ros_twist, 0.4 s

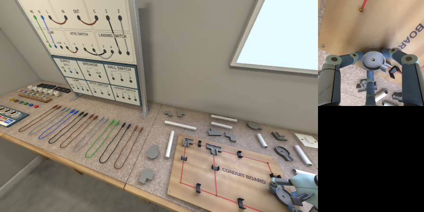R 221 -230 29, 0 0 -100, 100 -9 0, 49, tips 0 -28 145, 32 16 146, -30 15 145. Base. Camera 69 224 542, 75 12 -65, 16 -99 0

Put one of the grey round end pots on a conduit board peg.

twist: {linear: {x: 0.000, y: 0.000, z: 0.034}, angular: {x: 0.00, y: 0.00, z: 0.00}}
gripper: {position: 0.062}
thumb: {thumb_x: 0.000, thumb_y: -0.030, thumb_z: 0.003}
index: {index_x: 0.041, index_y: 0.018, index_z: 0.005}
middle: {middle_x: -0.039, middle_y: 0.016, middle_z: 0.006}
cmd_vel: {linear: {x: 0.000, y: 0.000}, angular: {z: 0.000}}
